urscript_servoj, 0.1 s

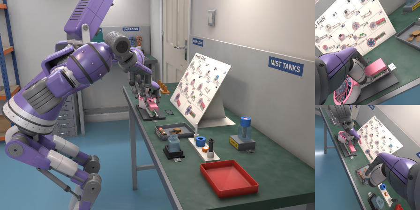R joints 147 109 -79 119 113 -86 -19, 341 -402 188, 0 -1 -100, 82 57 0, 2, tips 15 34 124, 16 59 125, 6 44 74, -10 40 66. L joints 126 -2 -90 107 55 -101 105, 441 -144 64, 0 0 -100, -100 0 0, 17, tips 15 -25 124, 15 -69 125, 6 -45 63, -10 -43 56. Torso joints 287. Base. Camera 178 -1431 480, 21 93 -31, 97 -22 -1
servoj([2.5588, 1.9032, -1.3770, 2.0833, 1.9733, -1.4994, -0.3388]) # right
rq_move(248) # right
set_thumb([0.015, 0.034, 0.124]) # right
set_index([0.016, 0.059, 0.125]) # right
set_middle([0.006, 0.044, 0.074]) # right
set_ring([-0.010, 0.040, 0.066]) # right
servoj([2.1982, -0.0305, -1.5650, 1.8631, 0.9673, -1.7616, 1.8299]) # left
rq_move(211) # left
set_thumb([0.015, -0.025, 0.124]) # left
set_index([0.015, -0.069, 0.125]) # left
set_middle([0.006, -0.045, 0.063]) # left
set_ring([-0.010, -0.043, 0.056]) # left
set_torso([0.287])
set_base([0.000, 0.000, 0.0000])

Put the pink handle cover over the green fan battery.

servoj([2.1910, -0.0335, -1.5721, 1.8639, 0.9593, -1.7594, 1.8348]) # left
rq_move(251) # left
set_thumb([0.016, -0.037, 0.122]) # left
set_index([0.016, -0.056, 0.122]) # left
